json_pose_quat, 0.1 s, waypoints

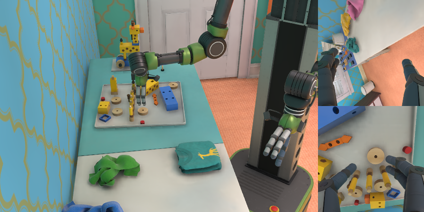R 375 -504 80, 0 0 -100, 85 53 0, 60, tips 0 -39 146, 12 38 147, -12 38 147. L 600 221 247, 75 0 -66, -66 0 -75, 126, tips 0 75 145, 12 -74 147, -12 -74 147. Base. Camera 1478 479 1029, -65 -52 -56, -61 79 -4
{"right": {"position": [0.375, -0.504, 0.080], "rotation": [0.001, 0.487, 0.873, -0.002], "gripper": 0.060, "thumb": [0.000, -0.039, 0.146], "index": [0.012, 0.038, 0.147], "middle": [-0.012, 0.038, 0.147]}, "left": {"position": [0.600, 0.221, 0.247], "rotation": [0.290, -0.645, 0.645, -0.290], "gripper": 0.126, "thumb": [0.000, 0.075, 0.145], "index": [0.012, -0.074, 0.147], "middle": [-0.012, -0.074, 0.147]}, "base": [0.000, 0.000, 0.000]}

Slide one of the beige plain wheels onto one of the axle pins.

{"right": {"position": [0.381, -0.499, 0.064], "rotation": [0.000, 0.491, 0.871, 0.030], "thumb": [0.000, -0.040, 0.146]}}
